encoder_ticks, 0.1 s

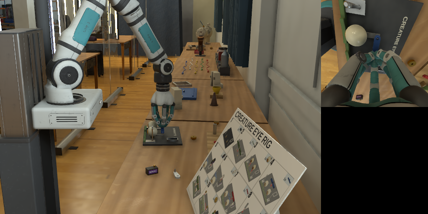R joints -29 22 126 -2 34 76, 425 194 61, -1 -3 -100, 70 -71 1, 0, tips 0 -8 147, 9 -3 147, 4 8 147, -5 6 148, -8 -3 147. Torso joints 656. Base. Camera 401 -1312 551, 1 96 -26, 100 -1 0
1723,2301,3476,2024,2431,2911,0,0,-8,147,9,-3,147,4,8,147,-5,6,148,-8,-3,147,656,0,0,2048

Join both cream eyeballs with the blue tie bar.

1723,2308,3476,2024,2425,2911,0,0,1,143,3,-1,144,-3,-1,141,2,-3,141,-2,0,144,656,0,0,2048
